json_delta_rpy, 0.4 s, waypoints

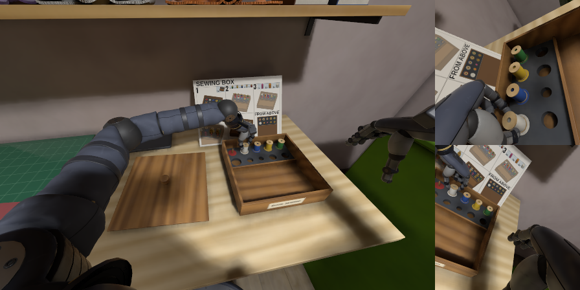R 494 -225 1036, 0 0 -100, 94 34 0, 96, tips 15 -12 123, 21 106 124, 4 106 125, -13 107 122, -28 104 102. L 640 85 860, 0 0 -100, -85 53 0, 13, tips 16 -27 124, 15 -66 126, 7 -45 62, -10 -43 56, -22 -42 51. Base. Head 20 42. Camera 129 28 1308, 70 25 -67, 34 -94 0

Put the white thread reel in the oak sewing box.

{"right": {"position": {"x": -0.1, "y": 0.0, "z": 0.2}}, "left": {"position": {"x": 0.1, "y": 0.0, "z": 0.4}, "grip": 0.17, "thumb": {"thumb_x": -0.1, "thumb_y": 2.9, "thumb_z": 0.1}, "index": {"index_x": 0.0, "index_y": -2.4, "index_z": 0.2}, "middle": {"middle_x": 0.0, "middle_y": -0.1, "middle_z": 0.0}, "ring": {"ring_x": -0.2, "ring_y": -0.3, "ring_z": -0.3}, "little": {"little_x": 0.7, "little_y": 0.9, "little_z": 0.6}}, "head": {"pan": 0.0, "tilt": 0.1}}
